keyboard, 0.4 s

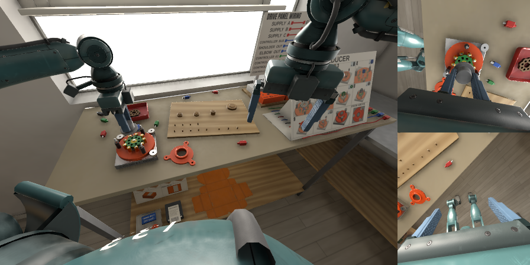R 181 206 260, 0 100 0, 97 0 -26, 110. L -231 295 357, 0 100 -1, -21 0 98, 35. Base. Camera 425, 0 68 73, 100 0 0

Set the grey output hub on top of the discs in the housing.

L> d2 f23 x6
